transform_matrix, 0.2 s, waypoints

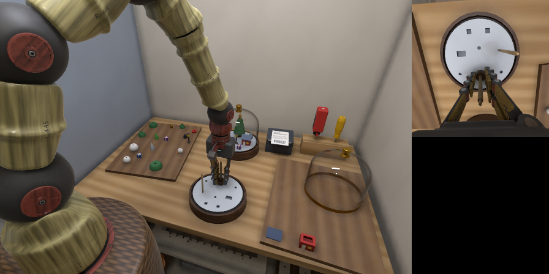R 463 -242 70, 0 0 -100, 8 100 0, 23. Base. Camera -164 -379 668, 81 24 -54, 27 -96 -3
matrix: -0.997 0.082 0.000 0.463 0.082 0.997 -0.004 -0.242 -0.001 -0.004 -1.000 0.070; gripper: 0.023
base: 0.000 0.000 0.000

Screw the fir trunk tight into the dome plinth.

matrix: -0.822 0.569 0.004 0.463 0.569 0.822 0.003 -0.242 -0.002 0.005 -1.000 0.070; gripper: 0.014
